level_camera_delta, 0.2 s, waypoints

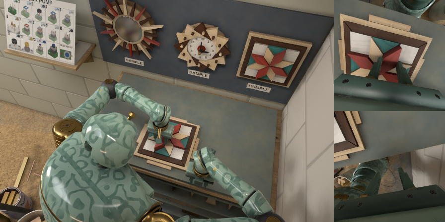R 140 1024 419, 0 100 0, 95 0 -31, 48. L -19 1041 635, 0 100 0, -95 0 31, 38. Base. Camera 1136, 1 79 61, 100 -1 0

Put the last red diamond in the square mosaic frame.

R500500501 L500508499500499500490 B500500500
